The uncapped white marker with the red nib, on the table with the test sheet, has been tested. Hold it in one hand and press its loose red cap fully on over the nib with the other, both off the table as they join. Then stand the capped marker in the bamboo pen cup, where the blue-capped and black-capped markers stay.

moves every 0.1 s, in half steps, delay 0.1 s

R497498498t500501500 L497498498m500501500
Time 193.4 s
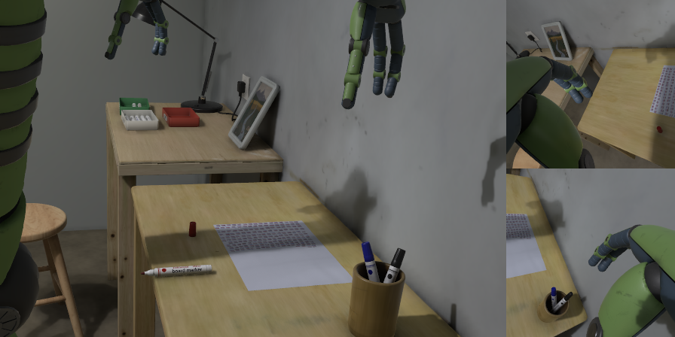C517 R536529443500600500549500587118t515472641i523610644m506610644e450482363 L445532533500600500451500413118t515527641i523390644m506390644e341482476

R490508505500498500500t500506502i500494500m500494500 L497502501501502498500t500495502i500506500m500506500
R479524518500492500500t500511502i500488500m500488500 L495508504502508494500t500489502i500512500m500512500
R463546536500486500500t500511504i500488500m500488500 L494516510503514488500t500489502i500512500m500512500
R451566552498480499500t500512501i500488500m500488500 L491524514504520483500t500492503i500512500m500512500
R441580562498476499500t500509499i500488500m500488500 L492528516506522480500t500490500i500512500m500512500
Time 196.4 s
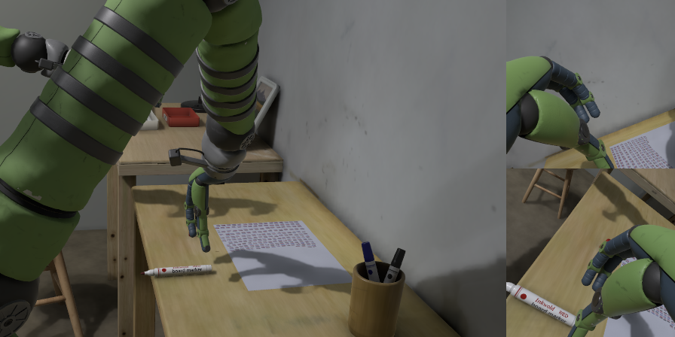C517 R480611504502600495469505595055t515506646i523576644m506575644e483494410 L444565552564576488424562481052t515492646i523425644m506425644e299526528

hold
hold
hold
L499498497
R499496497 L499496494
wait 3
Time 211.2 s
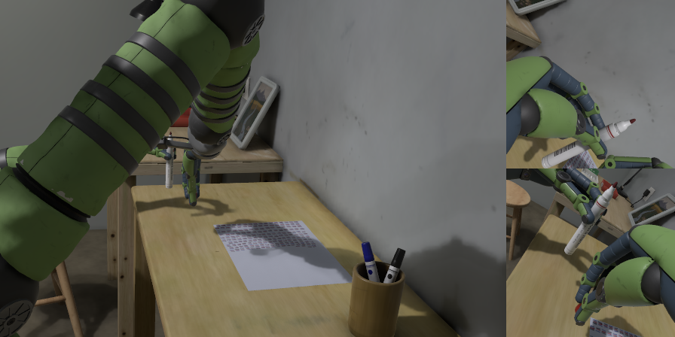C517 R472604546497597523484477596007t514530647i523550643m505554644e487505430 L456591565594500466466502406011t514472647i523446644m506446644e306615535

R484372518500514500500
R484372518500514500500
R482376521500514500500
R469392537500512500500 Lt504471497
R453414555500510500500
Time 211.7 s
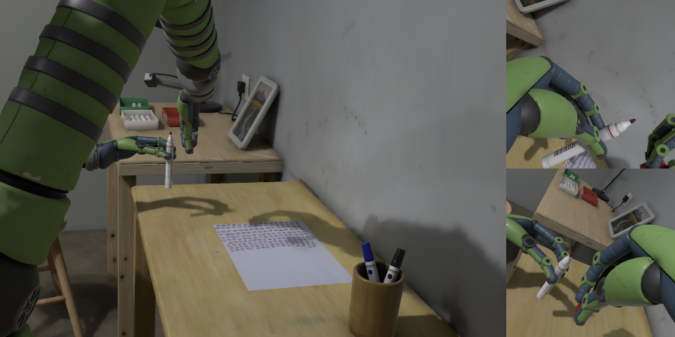C517 R469577550499597523494477597007t514530647i523550643m505554644e466491426 L456591566594500467467500406011t514472647i523446644m506446644e306616535

R445450565500506500500e422502552
R448478564
R458496551
R468502539t503520498i497489495
R482502522
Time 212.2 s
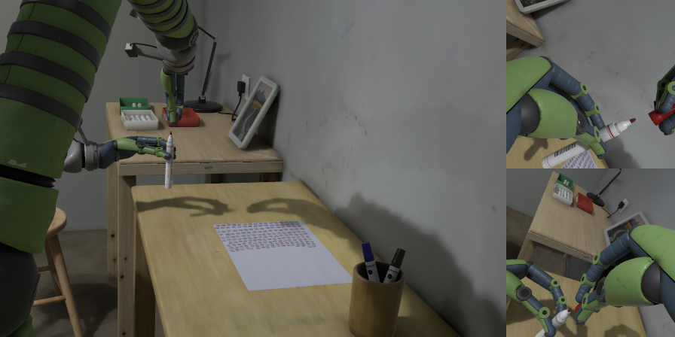C517 R458569563499597522498478597007t514530647i523550643m505554644e451490435 L456591566594500467467500406011t514472647i523446644m506446644e306617535

hold
L501498498
hold
hold
R502504494503500502500
R502512489507502504500
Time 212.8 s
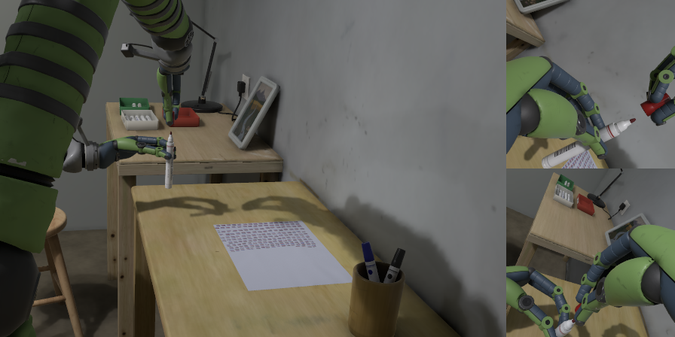C517 R457570565499597523498477597007t514530647i523550643m505554644e449491438 L456591566594500467467500406011t514472647i523446644m506446644e306616535

R503518488507502504500
R502522489505500503500
R500522493
R500524496
R499522497
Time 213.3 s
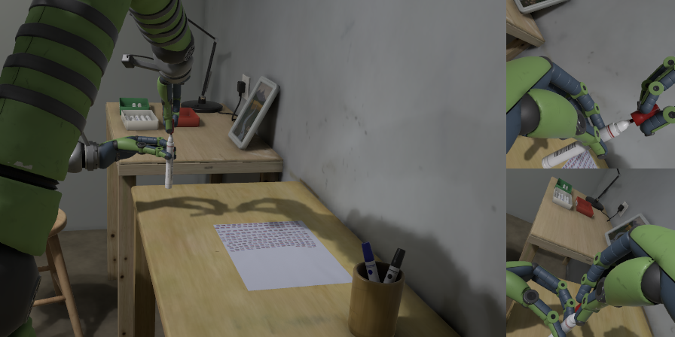C517 R457574564497596526499474596007t514530647i523550643m505554644e453491436 L456591566594500467467500406011t514472647i523446644m506446644e306616535

R498524499
R499522497
R499518497
R499514497
R498510496
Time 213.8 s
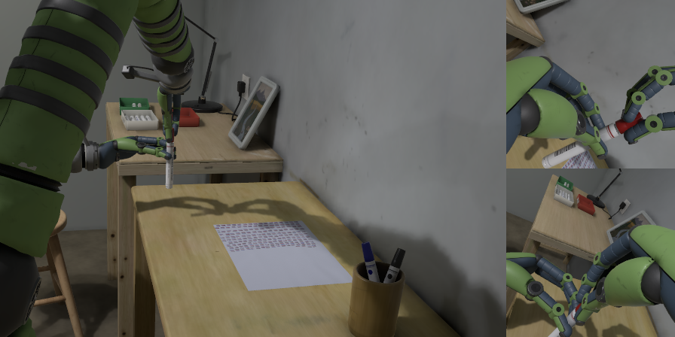C517 R457579564497596526499474596007t514530647i523550643m505554644e455493438 L456591566594500467467500406011t514472647i523446644m506446644e306616535

R500508496 Lt505471496i497516493
hold
R499504497499500502500
R499504497
hold
